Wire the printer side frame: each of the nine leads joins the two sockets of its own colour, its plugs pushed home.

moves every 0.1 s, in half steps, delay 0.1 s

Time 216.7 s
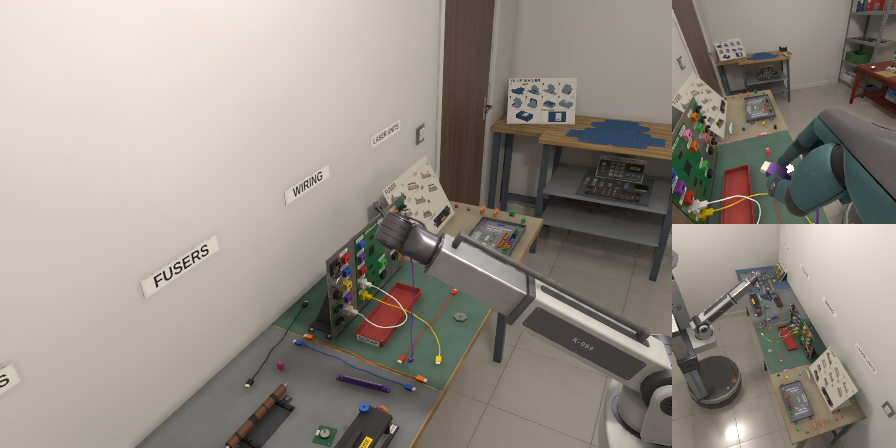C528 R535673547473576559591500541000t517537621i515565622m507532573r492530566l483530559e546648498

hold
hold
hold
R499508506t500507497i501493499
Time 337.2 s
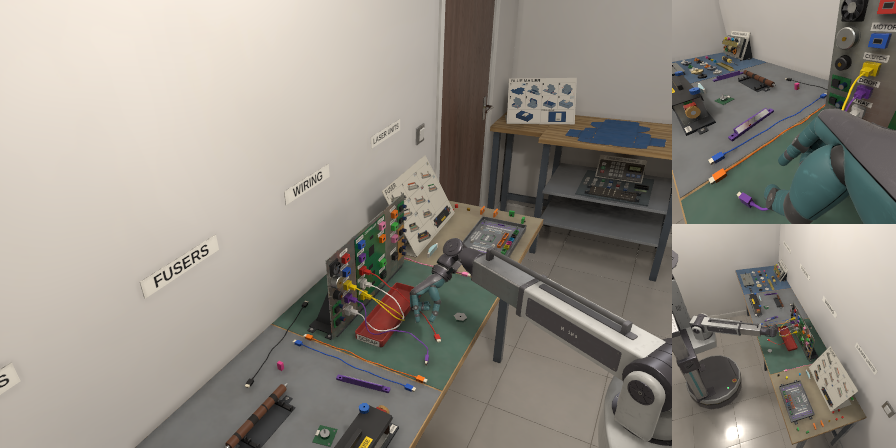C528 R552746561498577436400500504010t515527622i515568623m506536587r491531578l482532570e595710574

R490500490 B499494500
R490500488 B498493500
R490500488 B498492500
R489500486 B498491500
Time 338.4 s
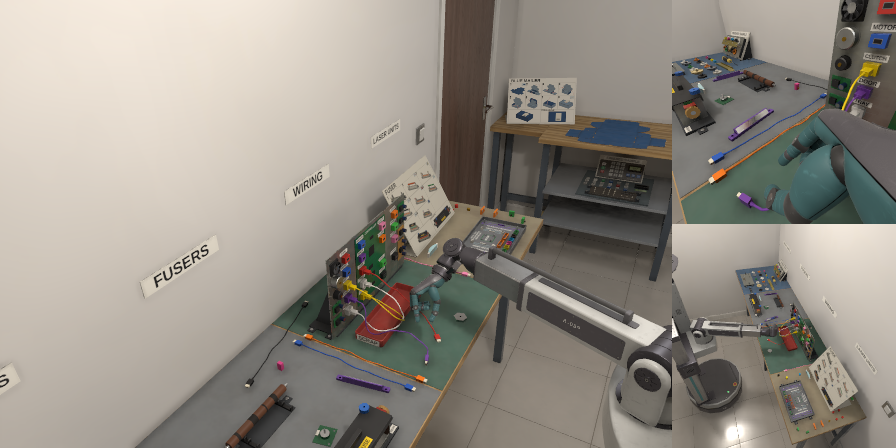C528 R552745560498577436400500504010t515527622i515568623m506536587r491531578l482532570e597710575

R481500475 B496485500
R481500471 B496484500
R479502471 B497484501
R481502473 B496484501
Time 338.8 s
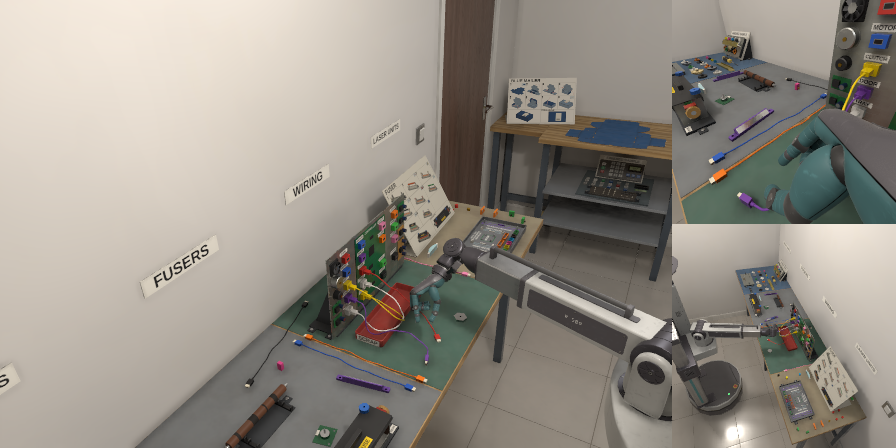C528 R552745560498577436400500504010t515527622i515568623m506536587r491531578l482532570e597710576

R479500473 B496484500
R481498473 B496483500
R481500471 B496483500
R481502473 B496483500
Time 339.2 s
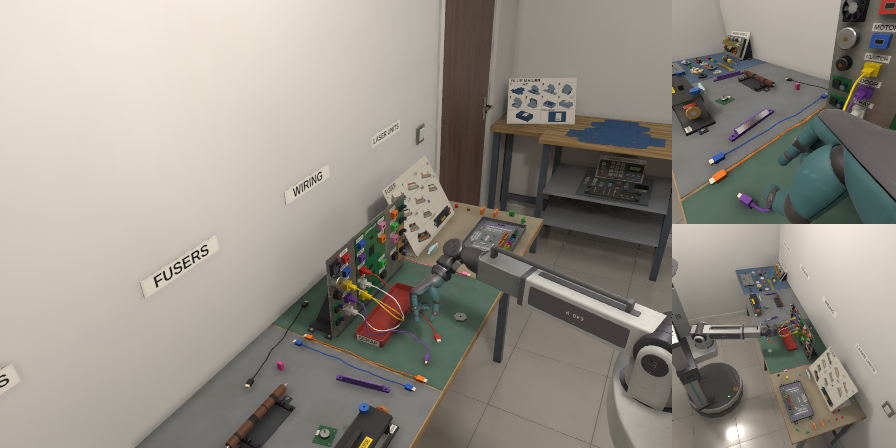C528 R552745560498577436400500504010t515527622i515568623m506536587r491531578l482532570e598710576

R481500473 B496484500
R479500471 B496484500
R479500473 B496484500
R481500475 B496484500
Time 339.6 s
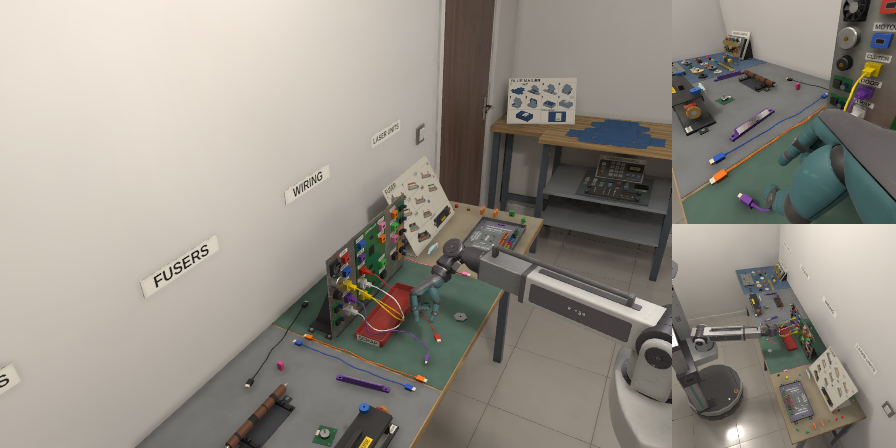C528 R551745560498577436400500504010t515527622i515568623m506536587r491531578l482532570e599710577

R483500475 B497485500
R483500475 B497486500
R482500477 B497486500
R484500479 B497486500
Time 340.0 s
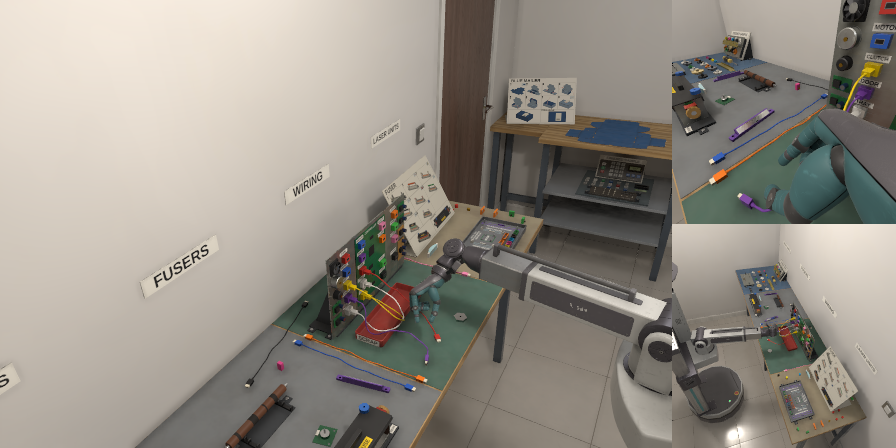C528 R551745560498577436400500504010t515527622i515568623m506536587r491531578l482532570e599710578

R484500480 B497487500
R484500480 B497488500
R486500480 B497489500
R489500484 B497490500
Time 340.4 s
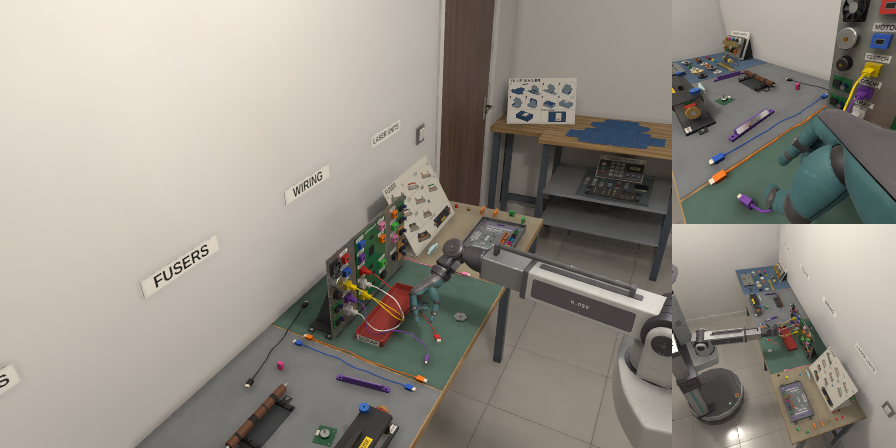C528 R551745560498577436400500504010t515527622i515568623m506536587r491531578l482532570e600710579

R489502484 B498491500
R489500486 B498491500
R490500488 B498492500
R492500491 B498494500
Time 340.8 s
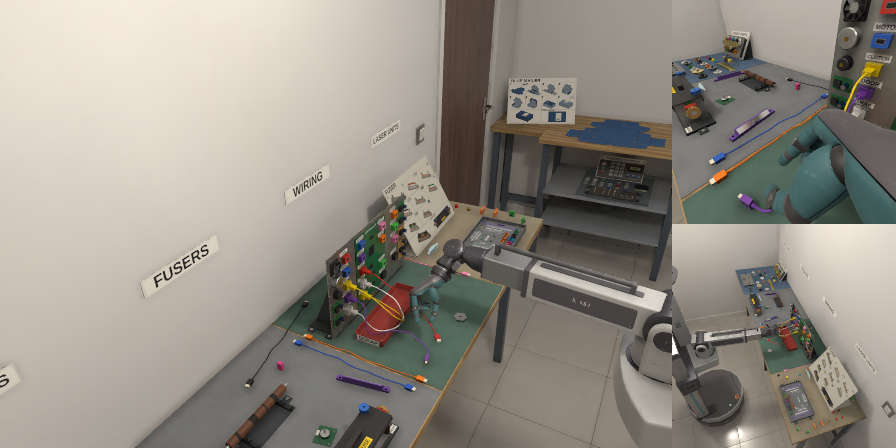C528 R552745560498577436400500503010t515527622i515568623m506536587r491531578l482532570e601710579

R493500493 B499495500
R493500493 B499496500
R495500495 B499497500
R497500496 B500498500
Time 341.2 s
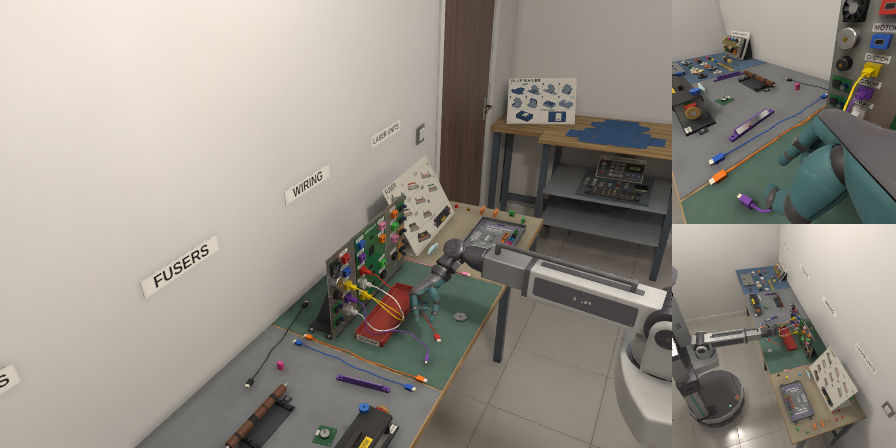C528 R551745560498577436400500504010t515527622i515568623m506536587r491531578l482532570e601710579

hold
hold
hold
R501510494500504500500
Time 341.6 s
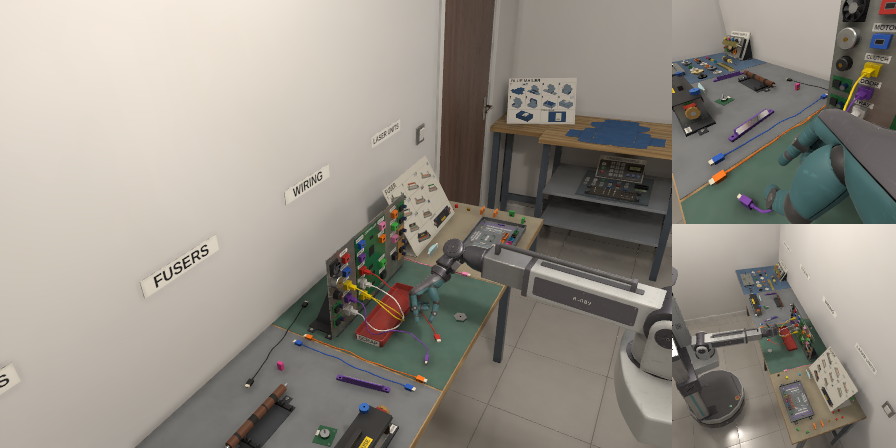C528 R551745560498577436400500504010t515527622i515568623m506536587r491531578l482532570e601710579

R501522486500508500500
R502534475500512500500
R503544469500514500500
R504548467500516500500
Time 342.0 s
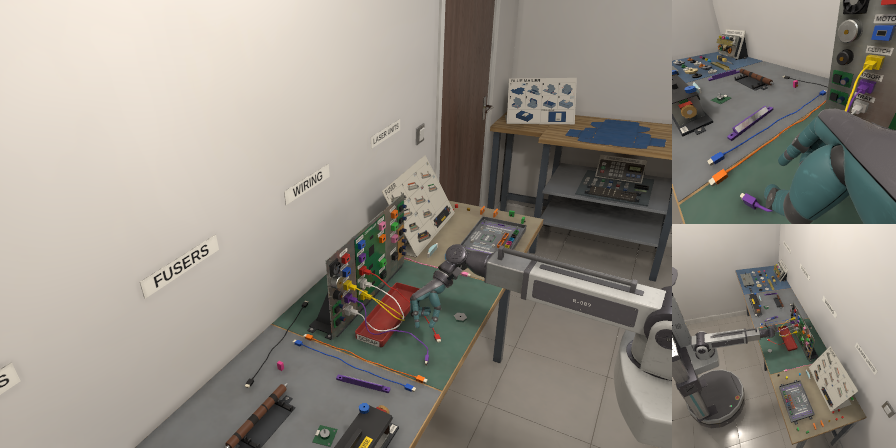C528 R552750557494576436400500509010t515527622i515568623m506536587r491531578l482532570e603713575

R504548467500516500500
R504546467500516500500
R503546469500514500500
R502544477502510500500
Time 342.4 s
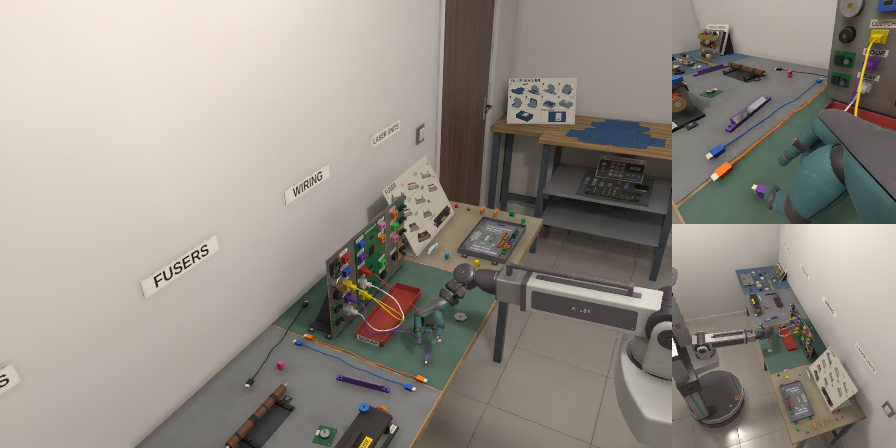C528 R552761548486576437402500522010t515527622i515568623m506536587r491531578l482532570e609724563

R502540487502508500500
R501536494
R500530498
R498520502
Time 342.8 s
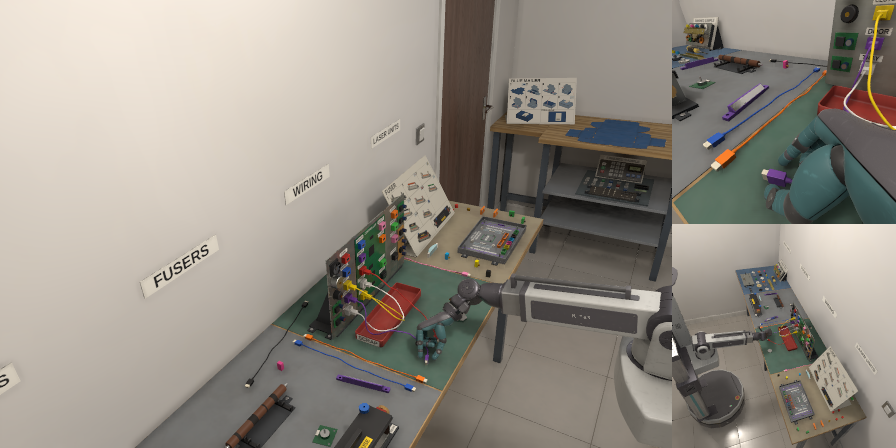C528 R553770545483577438404500526010t515527622i515568623m506536587r491531578l482532570e610730560

R498514502
Rt497499501
Ri499501500
R498512498t495499501i498501500
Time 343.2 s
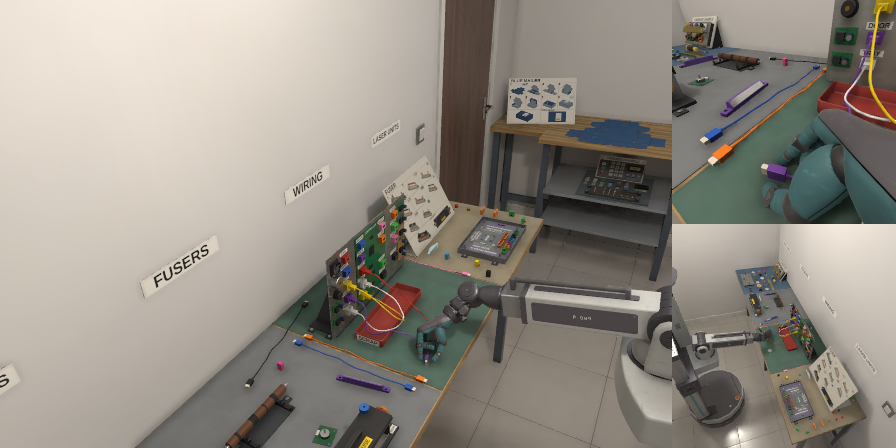C528 R553771546483577438404500526010t518527622i516568623m506536587r491531578l482532570e610731560

hold
Rt494499501
R498506498
R498500498t493498501i498501500
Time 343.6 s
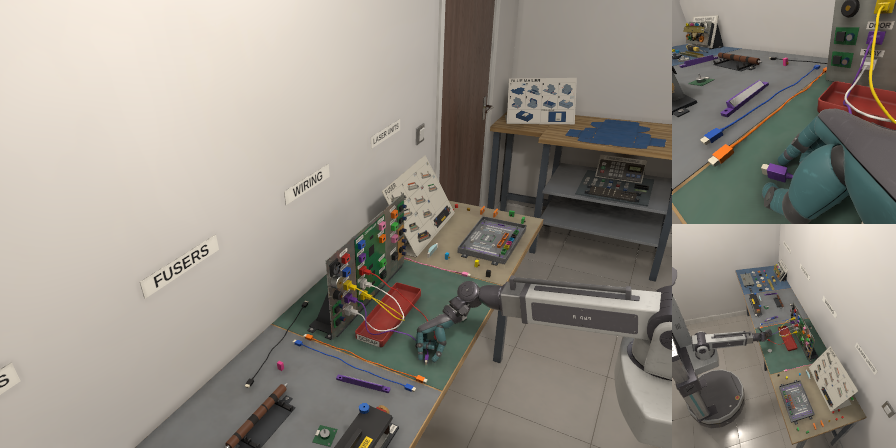C528 R553771546483576438403500526010t518527622i516568623m506536587r491531578l482532570e610730560

R498500500
R499502504t493498500
R501508504i500499500
R501512504500498500500t496502500i501496500
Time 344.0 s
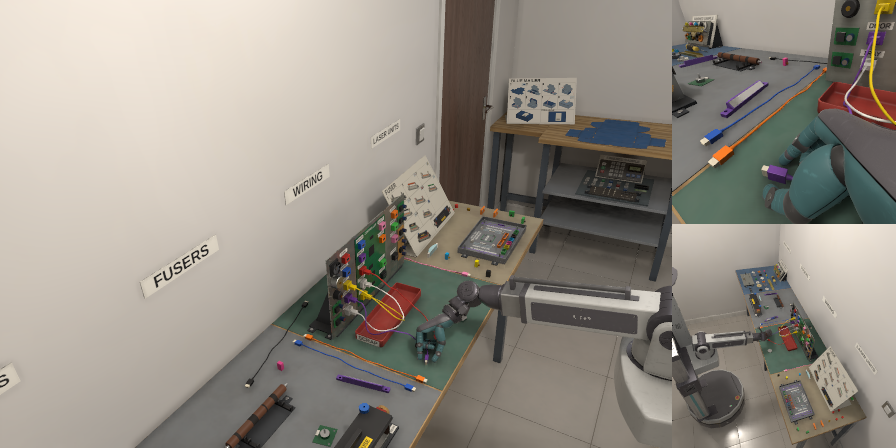C528 R553770546483577438404500527010t517527622i515569623m506536587r491531578l482532570e610730560

Rt497505500i501493499
Rt497505500
R498510500t497506499i500494499
Rt496507499i500497500
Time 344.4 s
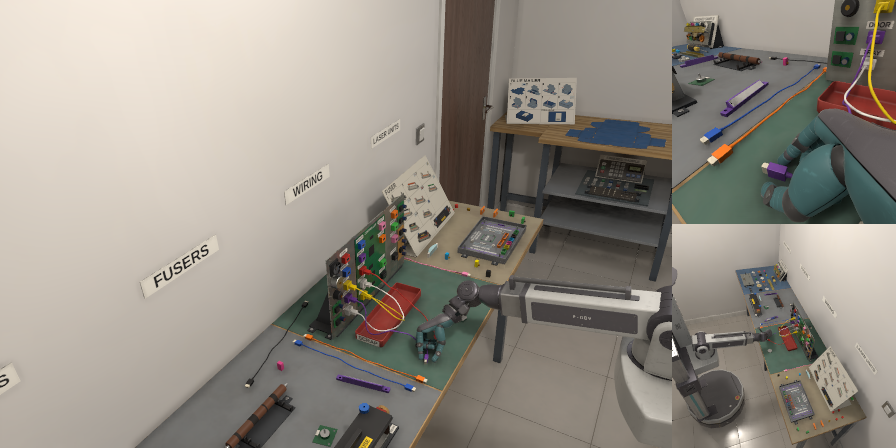C528 R553771546484576438403500526008t519528623i516566623m506536587r491531578l482532570e610730561

hold
hold
Rt496508499i500495499
hold
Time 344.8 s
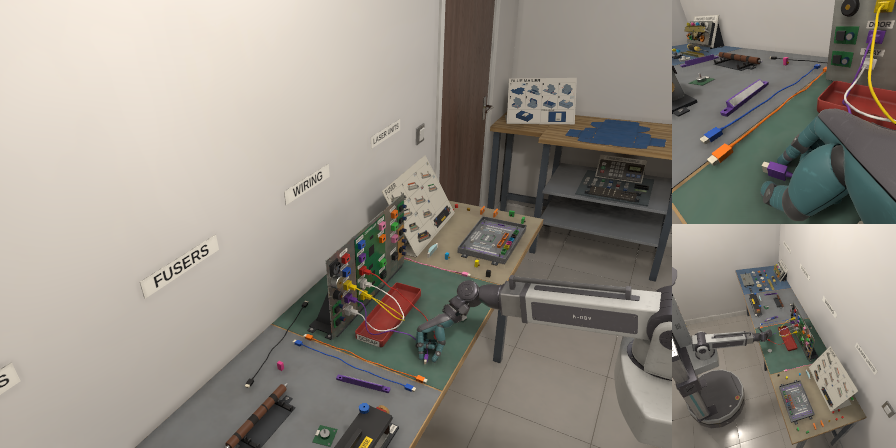C528 R553771546484576437403500525007t519528623i516566623m506536587r491531578l482532570e609730561

hold
Rt495509499i499499500
Ri499501500
Ri499500500
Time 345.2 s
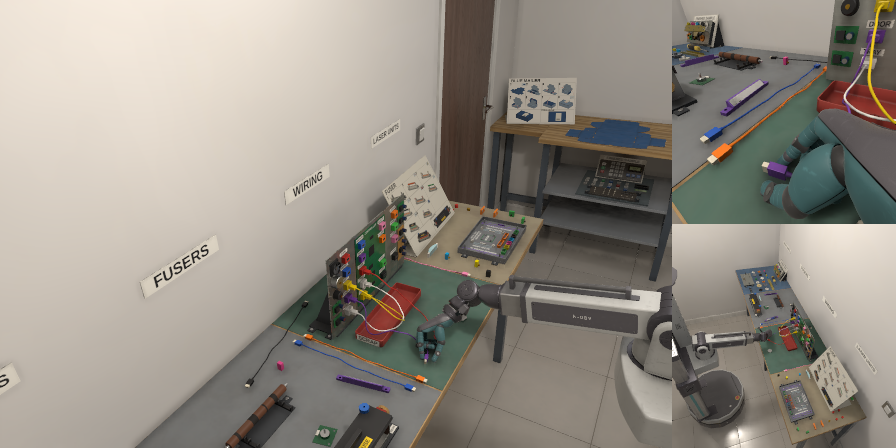C528 R553770546484576437403501525005t520530624i516563622m506536587r491531578l482532570e609730561

Rt495510498i500499500
Rt495511498
Ri500497500
Rt495512498i500495499
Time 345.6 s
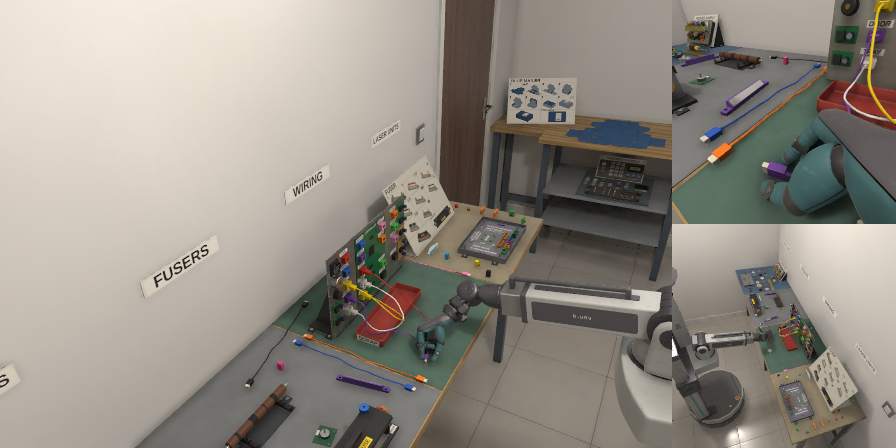C528 R553770547484576437403501525004t520530624i516563622m506536587r491531578l482532570e609730561

Ri501495499
Rt495513497i501496499
Rt495513497
Rt495513497
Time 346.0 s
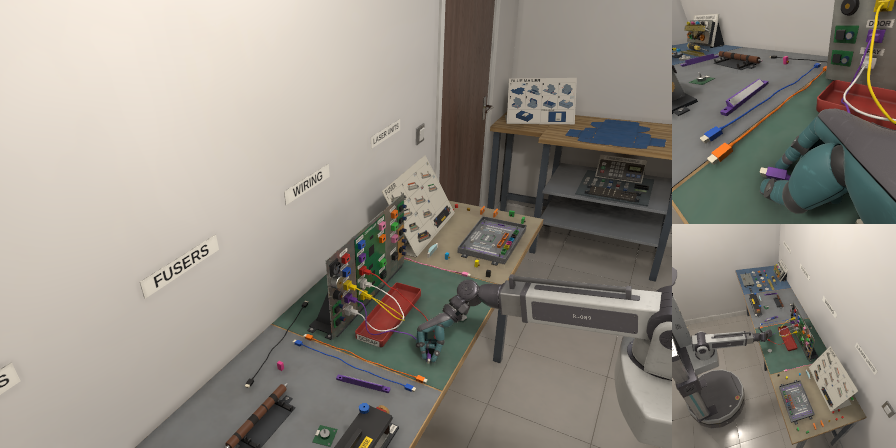C528 R553770547485576437403501525001t520531625i517558621m506536587r491531578l482532570e609730561

Rt495513497i499506501
Rt494513497
Rt495511496i499506501m500500499r500500499
Rt495515494i500497500m500499497r500499496l501500498
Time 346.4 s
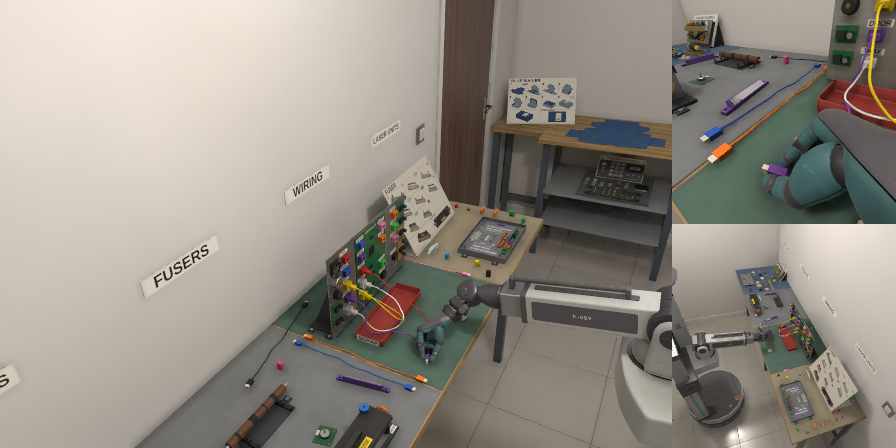C528 R553771546484576437403501525000t521537624i516561622m506536587r491531578l482532570e609730561

Rt496520491i501491498m500498496l501499496
Rt497519491i501491497m500498496r500499496l502499496
Rt497522491i502488496m500498496r500499496l502499496
R498506498m500498496r500499496l502500496
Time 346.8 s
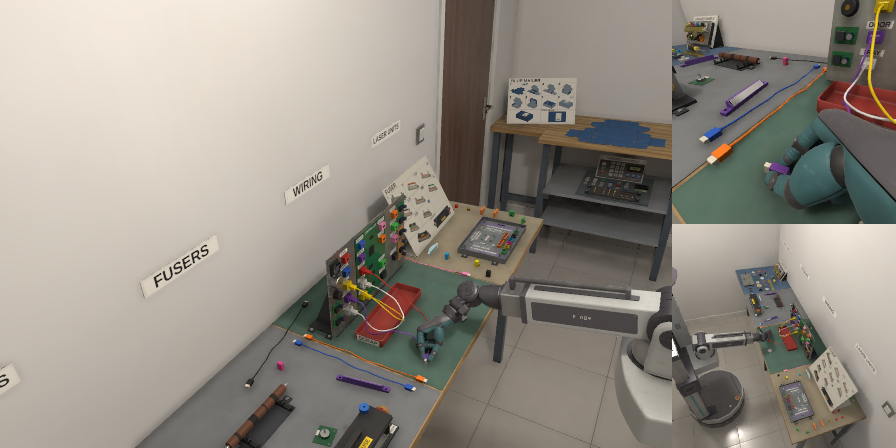C528 R553771546483576438403500526000t520540623i516560622m506534583r491530575l483531566e610731561

R499494496i502488497m500499496r500499496l501499496
R499478494m501499496r500499496l501499496
R501468494503494493500t498516493i502488497m501499496r500499496l500500496
R503470491505486485500t497510496i501492499m501499496r500499496
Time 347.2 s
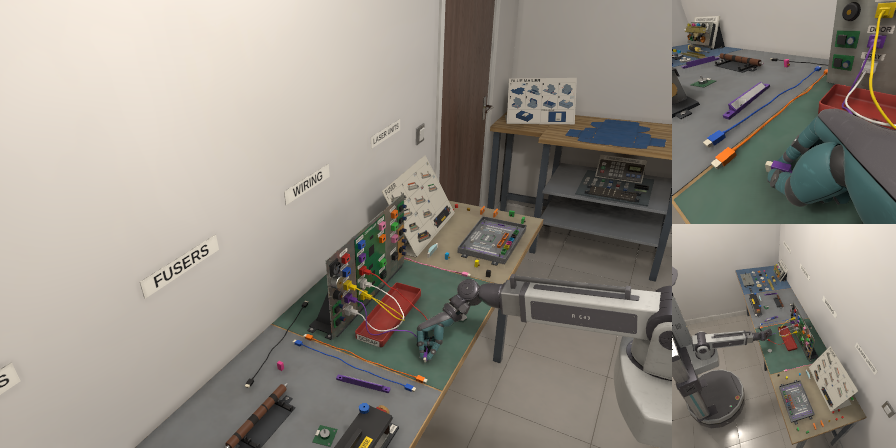C528 R553767545486578438403502524000t519544622i516563622m507534580r492529570l484530560e609726560

R500482490509480480500t498512495i502490498m500499496r500499496
R498492490510476476500t498514494i502488497m500499496r500500496l500501498
R498498490510474474500t499515493i502486497m500499496r500500496
R500500490510476474500t499517492i502484496m501499496
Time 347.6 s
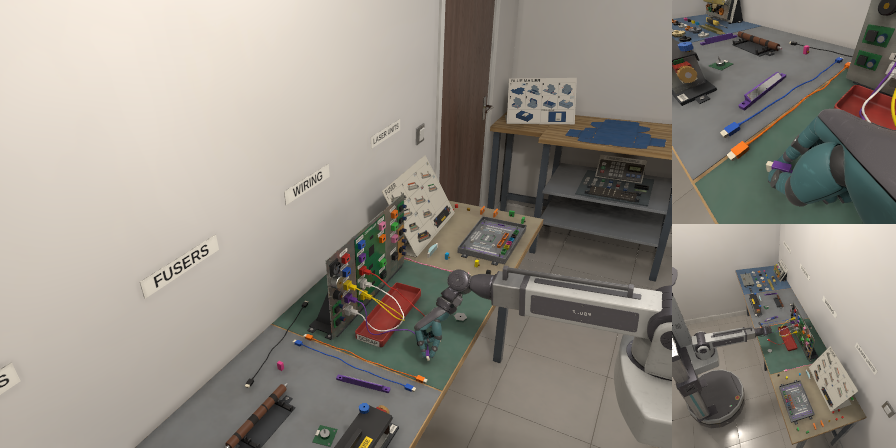C528 R554764543510582444402517508000t518544622i516564622m506534578r492529566l483531557e599719560

R500498490510476476500m501499496r500500497
R498498490510474476500t499515493i502487497m501499496
R498500490510474474500t499513494i502488497m500499496
R500500490510476474500t499515493i502487497
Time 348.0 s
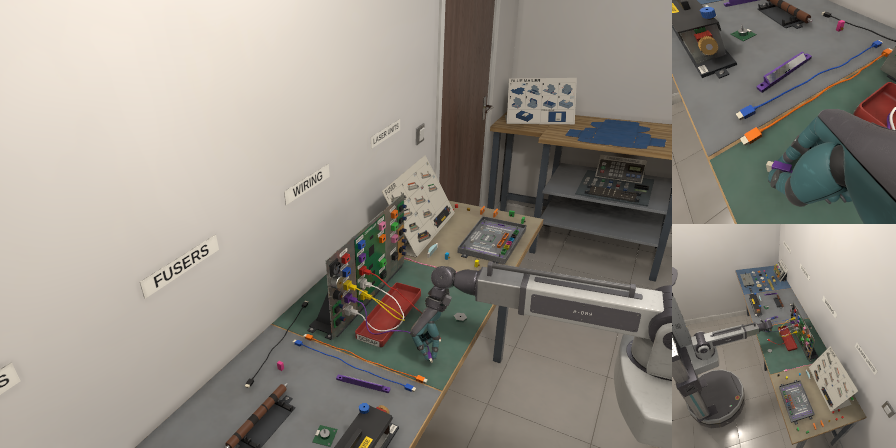C528 R555764540535582454407535492000t518544622i516564622m507534577r492528564l483531556e587715559

R500500490512476476500t498510496i501491498m500499496
R500500488512476476500t499508497i501493499m501499496r500501499l501500501
R500500488510476474500m501499496l501500502
R500500488510474474500
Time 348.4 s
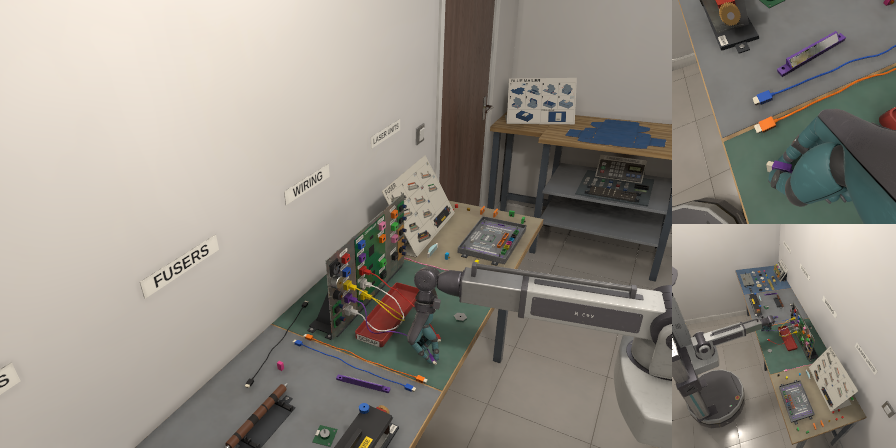C528 R556764538557576469418553480000t518544622i515564622m507533574r492529564l483531556e574712555

R500500488510474474500t499510495i501491498
R500502488510476476500t499509497i501493499
R502506487510478476500t499510496i501491498
R502508489509480480500t499508497i501493499
